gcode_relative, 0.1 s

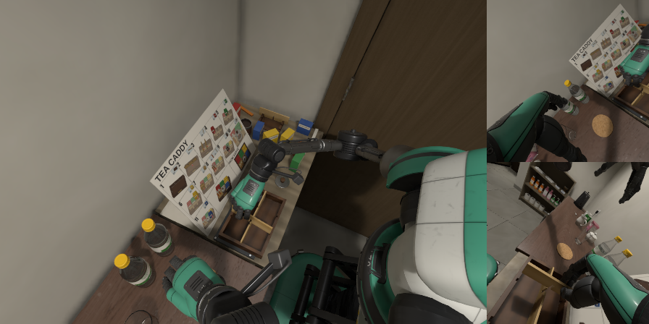R 443 -45 114, 5 10 -99, 14 98 10, 2, tips 14 37 124, 24 54 125, 6 55 126, -10 41 61, -22 40 55. L 429 205 311, 0 0 -100, -96 27 0, 96, tips 15 12 123, 21 -106 124, 4 -106 125, -13 -107 122, -28 -104 102. Base. Camera 346 254 848, 21 -53 -82, -90 -42 4

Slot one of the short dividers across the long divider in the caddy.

T1 G91 G1 X-0.2 Y1.0 Z-2.4 A0.0 B0.0 C2.4 S0.2
